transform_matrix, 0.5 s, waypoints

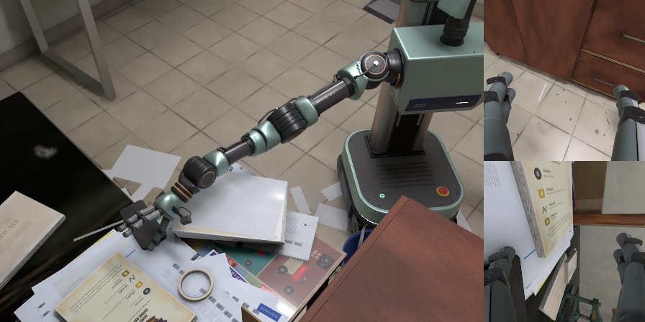R 545 -943 684, 60 -71 -36, 22 -28 93, 126, tips 0 -75 145, 12 75 146, -12 74 147. L 627 252 486, 77 -40 -50, -42 -91 8, 126, tips 0 75 145, 12 -74 147, -12 -74 147. Camera 1252 -683 1760, -66 2 -75, 6 100 -3
right matrix: 0.765 0.225 0.603 0.545 0.644 -0.275 -0.714 -0.943 0.006 0.935 -0.355 0.684; gripper: 0.126; thumb: 0.000 -0.075 0.145; index: 0.012 0.075 0.146; middle: -0.012 0.074 0.147
left matrix: 0.484 -0.415 0.770 0.627 -0.145 -0.906 -0.398 0.252 0.863 0.081 -0.499 0.486; gripper: 0.126; thumb: 0.000 0.075 0.145; index: 0.012 -0.074 0.147; middle: -0.012 -0.074 0.147

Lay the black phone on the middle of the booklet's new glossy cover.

right matrix: 0.766 0.228 0.602 0.545 0.643 -0.274 -0.715 -0.943 0.002 0.934 -0.356 0.693; thumb: 0.000 -0.076 0.145; index: 0.012 0.074 0.147
left matrix: 0.483 -0.416 0.770 0.627 -0.144 -0.906 -0.398 0.252 0.863 0.082 -0.498 0.496
